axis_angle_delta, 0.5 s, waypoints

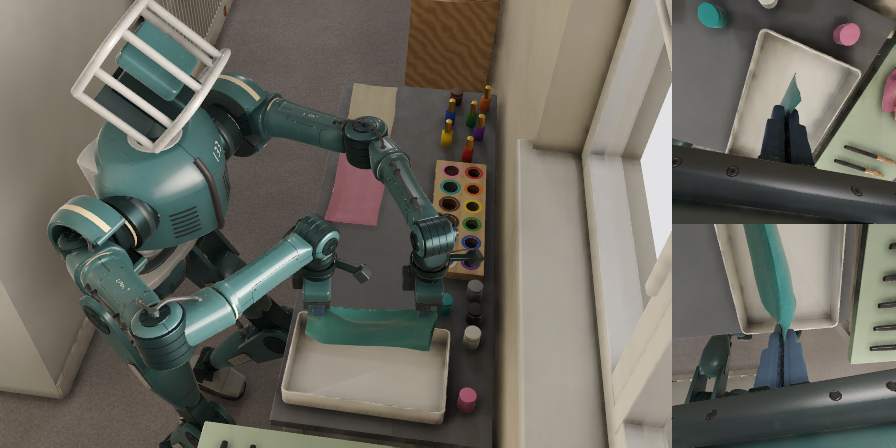R 421 -50 201, -1 1 -100, 50 -87 -1, 3. L 591 50 201, 0 1 -100, 51 -86 -1, 2. Base. Camera 894 -767 1399, -35 57 -75, 85 52 0

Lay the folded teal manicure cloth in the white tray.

right position: 0.0 -0.1 0.0; rotation: -0.55 -0.39 -0.74 0.7; gripper: 0.0
left position: 0.0 0.0 0.0; rotation: -0.08 0.24 0.97 0.7; gripper: 0.0
base: 3.6 -0.5 -8.7
